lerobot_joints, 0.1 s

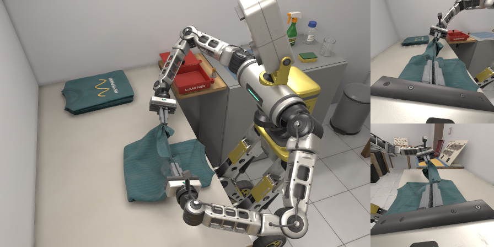R joints 103 66 -131 110 -157 -38 34, 431 -133 931, 24 96 -13, 93 -19 30, 5. L joints 42 46 -42 89 -44 66 -96, 464 105 932, -3 -99 -14, -95 7 -30, 4. Torso joints 330. Base. Camera 646 738 1748, -24 -69 -68, -94 34 -1
{"right_j1.pos": 103.3, "right_j2.pos": 66.2, "right_j3.pos": -131.2, "right_j4.pos": 109.7, "right_j5.pos": -157.0, "right_j6.pos": -37.7, "right_j7.pos": 33.6, "right_grip.pos": 5, "left_j1.pos": 42.4, "left_j2.pos": 45.9, "left_j3.pos": -42.3, "left_j4.pos": 88.7, "left_j5.pos": -43.5, "left_j6.pos": 66.2, "left_j7.pos": -95.7, "left_grip.pos": 4, "t1.pos": 329.7, "forward.pos": 0.0, "left.pos": 0.0, "turn_left.pos": 0.0}

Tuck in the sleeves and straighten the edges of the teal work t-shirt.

{"right_j1.pos": 105.0, "right_j2.pos": 66.1, "right_j3.pos": -131.3, "right_j4.pos": 109.3, "right_j5.pos": -156.4, "right_j6.pos": -37.0, "right_j7.pos": 36.4, "right_grip.pos": 4, "left_j1.pos": 44.0, "left_j2.pos": 45.7, "left_j3.pos": -42.4, "left_j4.pos": 88.4, "left_j5.pos": -43.7, "left_j6.pos": 65.1, "left_j7.pos": -93.1, "left_grip.pos": 0, "t1.pos": 329.8, "forward.pos": 0.0, "left.pos": 0.0, "turn_left.pos": 0.0}
